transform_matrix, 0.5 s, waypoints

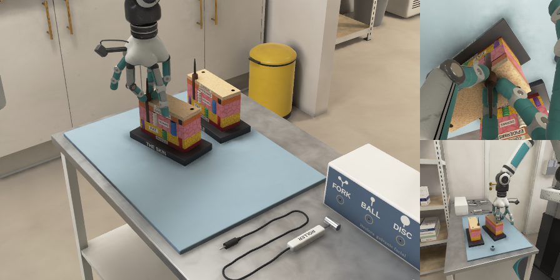R 495 -177 143, 0 1 -100, 99 -17 0, 13, tips 0 -15 147, 89 -29 145, 9 12 147, -8 11 147, -89 -29 145. Base. Camera -431 -963 793, 70 46 -54, 55 -84 0
matrix: 0.169 0.986 0.000 0.495 0.986 -0.169 0.007 -0.177 0.007 -0.001 -1.000 0.143; gripper: 0.013; thumb: 0.000 -0.015 0.147; index: 0.089 -0.029 0.145; middle: 0.009 0.012 0.147; ring: -0.008 0.011 0.147; little: -0.089 -0.029 0.145
base: 0.000 0.000 0.000

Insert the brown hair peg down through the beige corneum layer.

matrix: 0.169 0.986 0.000 0.495 0.986 -0.169 0.007 -0.177 0.007 -0.001 -1.000 0.171; gripper: 0.039; thumb: 0.000 -0.029 0.146; index: 0.107 -0.034 0.134; middle: 0.017 0.023 0.147; ring: -0.016 0.023 0.147; little: -0.106 -0.034 0.135
